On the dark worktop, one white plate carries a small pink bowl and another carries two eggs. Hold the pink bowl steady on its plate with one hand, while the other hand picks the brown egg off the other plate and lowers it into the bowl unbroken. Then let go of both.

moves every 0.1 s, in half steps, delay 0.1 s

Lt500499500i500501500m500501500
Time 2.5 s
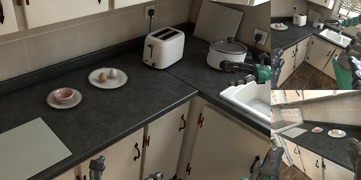C535 R601641482404520518519504598126t500425646i512574647m488574647e672582425 L502632353545530584589477461126t500575645i512426647m488426647e519591258

R488502508500500498500t500506500i500494500m500494500 L493504514500496500500t500495500i500505500m500505500
R467504521502498494500t500512500i500489500m500489500 L484512537500492502500i500505500m500505500
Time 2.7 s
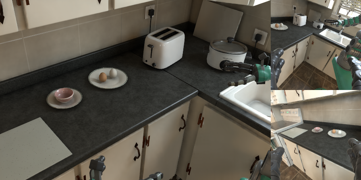C535 R601641482404520518519504598126t500425646i512573647m488573647e672582425 L502632353544530584589477462126t500574646i512427647m488427647e519591258

R446508536504498490500t500511500i500489500m500489500 L473520563502488504500t500498500i500501500m500501500
R432512545505498486500t500509499i500490499m500490499 L467526581502484504500t500490503i500507502m500507502
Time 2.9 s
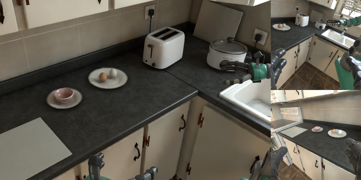C535 R596642485404523517518502598114t500434646i512565647m488565647e670582428 L500634359541531586591478465123t500571646i512431647m488431647e518592260

R422510549505498486500t500507500i500489500m500489500e446492546 L462528591502482504500t500499500i500501500m500501500
R420512551507500486500t500506500i500489500m500489500e440492546 L462528593502480506500t500494501i500505501m500505501
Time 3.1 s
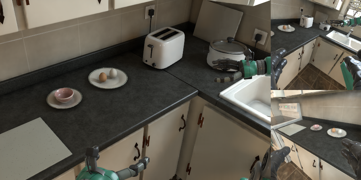C535 R588643491405528516516500599102t500439646i512559647m488559647e666581433 L495637368536530588593479469116t500566647i512433648m488433648e515594264

R420514551507500486500t500506500i500495500m500495500 L464530593504480506500t500487502i500511502m500511502
R422514551507500484500t500506500i500496500m500496500 L464530595504480506500t500499500i500501500m500501500
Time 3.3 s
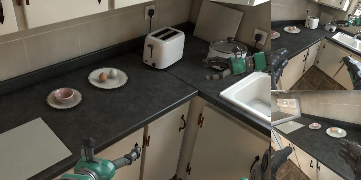C535 R579645496407532515515497599092t500443646i512552647m488552647e659580439 L491640378530530591595481475113t500565647i512435648m488435648e511596270

R420512551507500484500t500499500i500499500m500499500 L462530595502478506500t500507498i500495498m500495498
R420514553507500486500t500506501i500490500m500490500 L462528593502478506500
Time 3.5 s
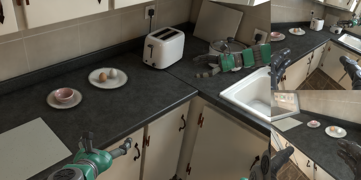C535 R571646502408537515514494599087t500446646i512551647m488551647e652580444 L487643389523530593597483481106t500561648i512438648m488438648e507599276

R420516549507500486500t500500499i500498500m500498500e424498545 L460530592504478504500
R422518551507500486500t500503500i500499500m500499500e416498541 L460532592504478506500
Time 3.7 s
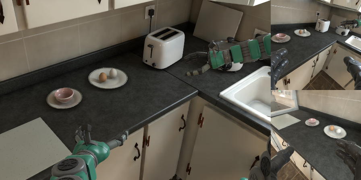C535 R562648508410542514512491599081t500448646i512546647m488546647e644579450 L482646399516529594598485488118t500568646i512433647m488433647e505601283

R422518551507500486500t500502500i500503500m500503500 L462532593502478506500e481528571
R420518549507500486500t500502500 L464532593502478506500e483522579
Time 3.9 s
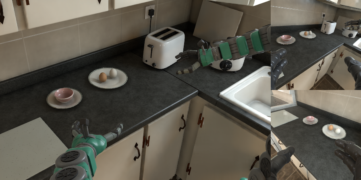C535 R553650513413546514510489599082t500448646i512547647m488547647e635579455 L478650409509528595599487495119t500569646i512432646m488432646e501606290

R420518551507500486500 L462532595502478506500e485524583
R420520551507500486500 L462532595504478506500e486528586
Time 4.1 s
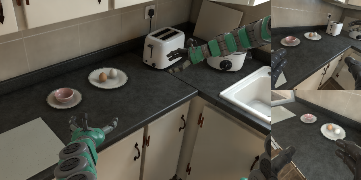C535 R544652519415551514508486599081t500450646i512548647m488548647e625579460 L473653419502528596599489502120t500569646i512432646m488432646e499608299

R422520551507500486500 L464534593504480504500e490536586
R424522551507500486500 L462536591502478504500e494542586
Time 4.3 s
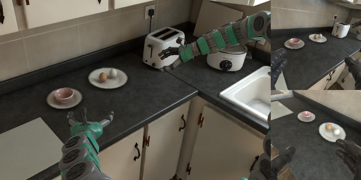C535 R536654524418555515506484598081t500450646i512548647m488548647e615580464 L469657430495527596599490508120t500569646i512432646m488432646e497610309

R422524553509500486500 L460534592502478506500e500544590
R422524551509500486500 L462540593502478506500e506550594
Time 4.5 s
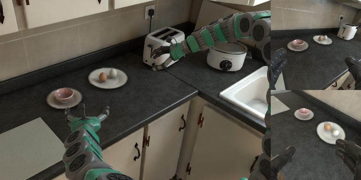C535 R527656530421560515504482598081t500450646i512548647m488548647e605582468 L464660440488526596598491515120t500569646i512432646m488432646e496614319

R422526551506500488500 L460538590502478506500e512552595
R424528549506500488500 L460538588504478506500e520552599
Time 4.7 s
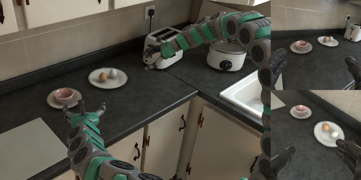C535 R518659535425564515502479598082t500450646i512548647m488548647e596585472 L460665450481525595597493521120t500569646i512432646m488432646e497618330

R424532549508500488500 L460540588504478506500e528552605
R424532549508500488500 L458536588504478506500e533548613
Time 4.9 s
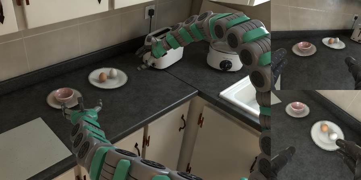C535 R510663540428568516500477597082t500450646i512548647m488548647e587590476 L455669460474524594596494528120t500569646i512432646m488432646e498622342

R428534547506500488500 L459536584502478506500e541550616
R434534541506500490500 L463532581504480506500e547554612
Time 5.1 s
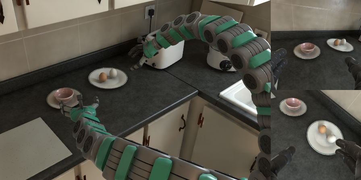C535 R502666545432571517498475597082t500450646i512548647m488548647e580595480 L451674469468523592594496534120t500569646i512432646m488432646e500626354

R438536538506500492500 L465528575504480506500e546554606
R443534534506498492500 L469528569504482506500e542552600
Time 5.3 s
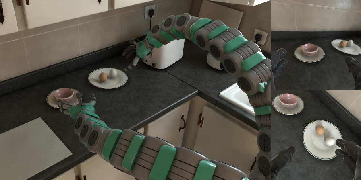C535 R494670549435574518496473596082t500450646i512548647m488548647e574601484 L446678478462522590592497540120t500569646i512432646m488432646e504632366

R449538530504498492500e462550538 L473530565504482506500e540558594
R451540528504498492500e459548532 L471530561504482506500e540568590
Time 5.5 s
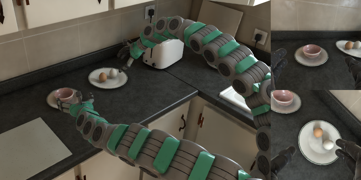C535 R488673553438576519494472596082t500450646i512548647m488548647e570608489 L443682485457521588589498545120t500569646i512432646m488432646e507637377

R455546526504500492500 L472538559504484504500
R463544523504500494500 L476532553504486504500
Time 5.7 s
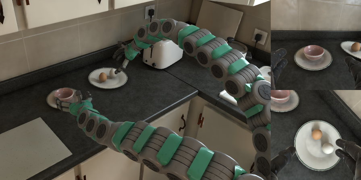C535 R483678556441578519492471595082t500450646i512548647m488549647e566613493 L440685491452520585587499549120t500569646i512432646m488432646e510643387

R471536515504498496500 L482528539504488504500
R486528507504500496500 L489518526
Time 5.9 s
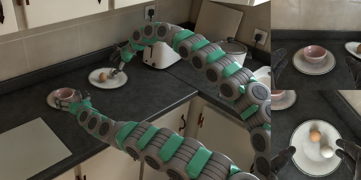C535 R479683558443580520491470595082t500450646i512548647m488548647e562620496 L437689497448519583585500553120t500569646i512432646m488432646e513650395

R494508502 L494510510502494502500
R498502500 L498502502
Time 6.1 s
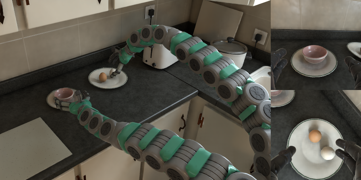C535 R478685558444580521491469595082t500450646i512548647m488548647e560624498 L436691498446518583584500554120t500569646i512432646m488432646e514655398

hold
hold
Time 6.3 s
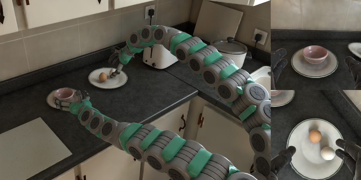C535 R478685559444580521491469595082t500450646i512548647m488548647e560624497 L436691499446518582583500555120t500569646i512432646m488432646e515656399

hold
Le506512502
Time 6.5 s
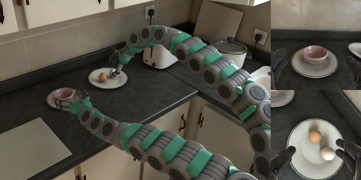C535 R478685559444580521491469595082t500450646i512548647m488548647e560623497 L436691499445517582583500555120t500569646i512432646m488432646e515657399

Le512518502
Le514520505
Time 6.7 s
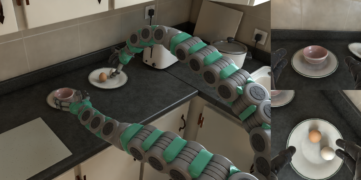C535 R478685559444580521491469595082t500450646i512548647m488548647e560623497 L436691499445518582583500555120t500569646i512432646m488432646e516657399

Le514522505
Le514524505
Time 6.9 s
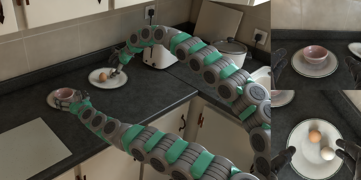C535 R478685559444580521491469595082t500450646i512548647m488548647e560623497 L436691499446518582583500555120t500569646i512432646m488432646e517659400

Le514524505
R498504502t500504500i500497500m500497500 L500504504t500495500i500505500m500505500e510528506
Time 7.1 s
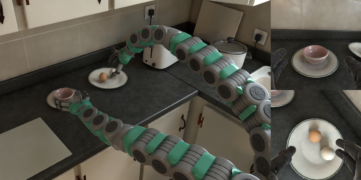C535 R478685559444580521491469595082t500450646i512548647m488548647e560623497 L436691499446518582583500555120t500569646i512432646m488432646e518661400

R488514504498500500500t500510500i500491500m500491500 L490518512t500494500i500506500m500506500e498538512
R480526503496502502500t500512500i500489500m500489500 L483532523i500505500m500505500
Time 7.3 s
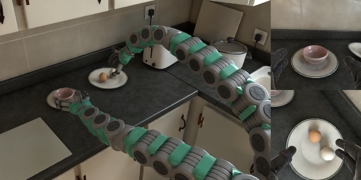C535 R477686559444580521491469595078t500452646i512547647m488547647e560624497 L435691499446518582583500555114t500566646i512435646m488435646e519663401

R476534503496504502500i500490500m500490500 L475536535t500498500i500505500m500505500
R476536505498504500500t500503500i500495500m500495500 L470530543t500499500i500505500m500505500
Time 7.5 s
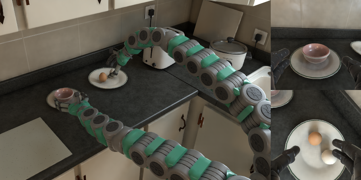C535 R475689559443580520492470595063t500460646i512540647m488540647e558627499 L433695502445518582583500556108t500563646i512438646m488438646e518668403

R478528505498504500500i500499500m500499500 L474524539t500498500i500505500m500505500e459544518
R484524507t500505499i500497499m500497499 L479514531t500497500i500506500m500506500e465536513
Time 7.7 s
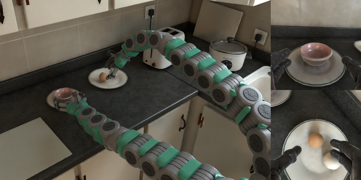C535 R472692560444580520493471595058t500461646i512537647m488537647e556632500 L430699507445518582583500556104t500562646i512442646m488442646e513672406

R486524507500502502500t500502500i500498500m500498500 L483510527t500496499i500506500m500506500e464526507
R484522505t500503500i500498500m500498500 L485512523500502500500i500506500m500506500e464524501
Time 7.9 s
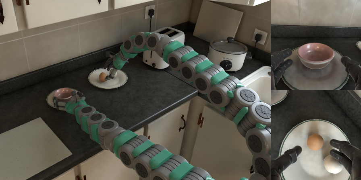C535 R471695561444580520494472596055t500464645i512536646m488536646e554635501 L428700510445518582583500556098t500560646i512445646m488445646e509676408

R484520505t500499500 L489510518t500496500i500506500m500506500e466524497
R486520505t500499500 L490502510502500502500t500496500i500506500m500506500e474522493
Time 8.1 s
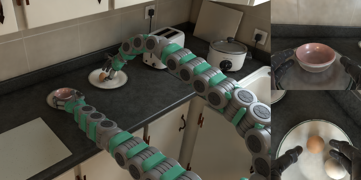C535 R469697561444580521495471596053t500464646i512535647m488535647e553638501 L426701513446518582583500555092t500558645i512448646m488448646e505678408

R488518504t500499500 Lt500495500i500506500m500506500e486516495
R490516504 Lt500495500i500506500m500506500
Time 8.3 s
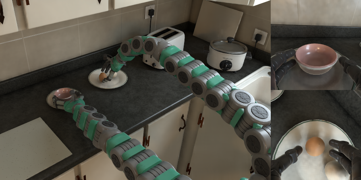C535 R467699562444580521495471596054t500464646i512535647m488535647e551642502 L425701514445517582583501556086t500555645i512452646m488452646e502680407

R492512504 L502498502t500495500i500501500m500506500
R494506504 L500498502t500495500m500505500
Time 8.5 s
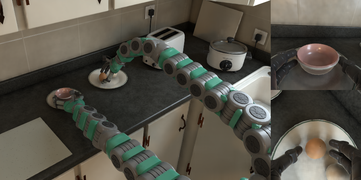C535 R466701562444580521495472596054t500464646i512535647m488535647e550645502 L425701514445517582583500556080t500552645i512455646m488456646e502680407

Lt500498500m500505500
R500500500 Lt500501500m500505500
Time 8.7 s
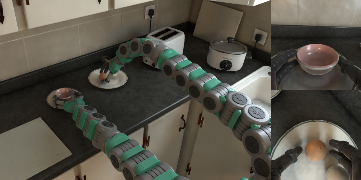C535 R466702562443580521495471596054t500464646i512535647m488535647e550646503 L425701514445517582583500556077t500550645i512454646m488459646e501680407

L500500500m500505500e502506502
Lt500496500i500502500m500501500e504506502
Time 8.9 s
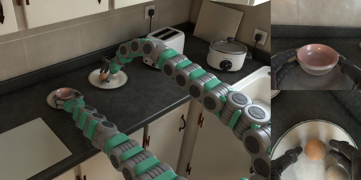C535 R466702562443580521495471596054t500464646i512535647m488535647e550646503 L425701514445517582583500555077t500551645i512453646m488461646e501680407

Lt500492500i500505500m500503500
hold
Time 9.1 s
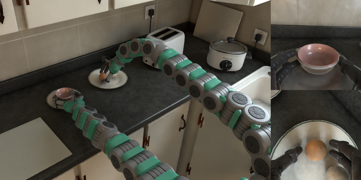C535 R466702562443580521495471596054t500464646i512535647m488535647e550646503 L425701514445517582583500555075t500550645i512454646m488461646e502681407

Lt500493500i500505500m500505499
Lm500506499
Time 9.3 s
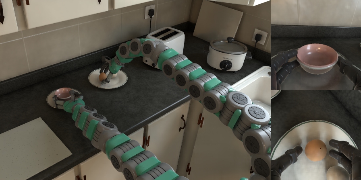C535 R466702562443580521495471596054t500464646i512535647m488535647e550646502 L425701514445517582583500555073t500548645i512455646m488461646e502681407

Li500505500
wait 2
Rt500501500i500499500m500499500
R502498500t500505500i500495500m500495500
hold
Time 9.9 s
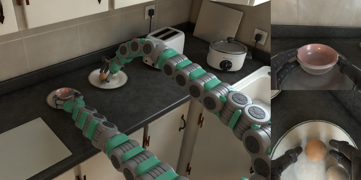C535 R466702562443580521495471596053t500464646i512534647m488534647e550646503 L425701514445517582583500555073t500548645i512455646m488461646e502681407

Rt500505500i500495500m500495500
Rt500505500i500495500m500495500
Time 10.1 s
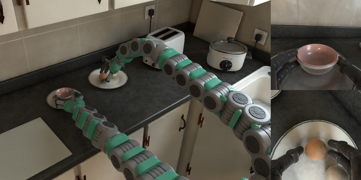C535 R466701562443580521495471596047t500467646i512531647m488531647e550645502 L425701514445517582583500555073t500548645i512456646m488461646e502681407

Rt500505500i500495500m500495500
Rt500505500i500495500m500495500
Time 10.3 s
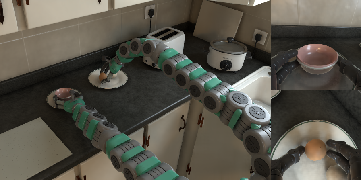C535 R466701562443580521495471596042t500470646i512529647m488529647e550646502 L425701514445517582583500555073t500548645i512456646m488461646e502681407

Rt500501500i500498500m500495500
Rt500501500m500499500
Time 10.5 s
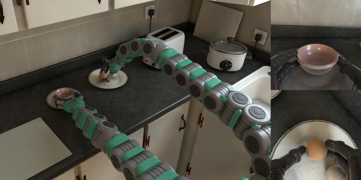C535 R466701562443580521495471596038t500472646i512527647m488526647e550646502 L425701514445517582583500555073t500548645i512456646m488461646e502681407

Rt500505499i500497499m500498499
Rt500509498i500494499m500496499
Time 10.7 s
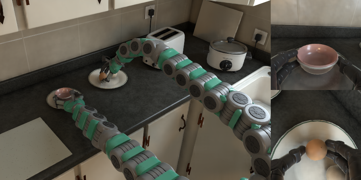C535 R466701562443580521495471596037t500471646i512526647m488525647e550645502 L425701514445517582583500555073t500548645i512456646m488461646e502681407

hold
Rm500494499
hold
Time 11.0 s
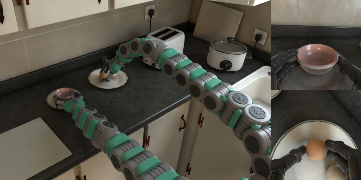C535 R466701562443580521495471596036t500473646i512526647m488525647e550646502 L425701514445517582583500555073t500548645i512456646m488461646e502681407

R500498500i500493498
R502488496
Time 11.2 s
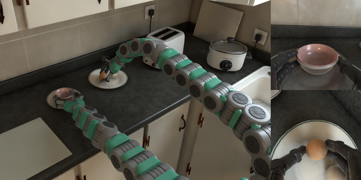C535 R466701562443580521495471596036t500473646i512526647m488525647e550646502 L425701514445517582583500555073t500548645i512456646m488461646e502681407

R506476494
R510456490
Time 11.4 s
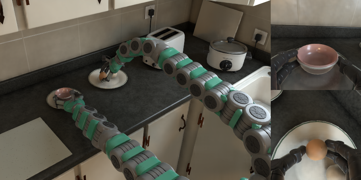C535 R466700562443580521495471596035t500473646i512526647m488525647e550644502 L425701514445517582583500555073t500548645i512456646m488461646e502681407

R511440482498500500500
R501428466496502500500
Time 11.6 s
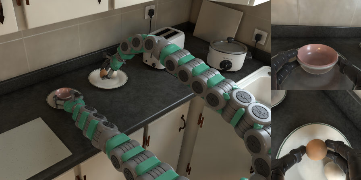C535 R467694560443579521495471596035t500473646i512526647m488525647e551639501 L425701514445517582583500555073t500548645i512456646m488461646e502681407

R484422451e493436464
R457448436498502500500e474460457
